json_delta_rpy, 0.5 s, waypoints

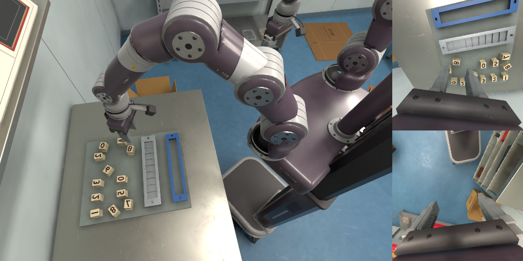R 323 -136 229, 0 0 -100, 0 100 0, 94. L 387 479 172, 2 2 -100, -63 78 0, 39. Base. Camera -24 551 806, 38 -34 -86, -64 -76 1

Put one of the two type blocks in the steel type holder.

{"right": {"position": {"x": 0.0, "y": 0.1, "z": -0.1}}, "left": {"position": {"x": -21.6, "y": 131.4, "z": -5.5}, "rotation": {"roll": 0.9, "pitch": -1.0, "yaw": 20.2}}}
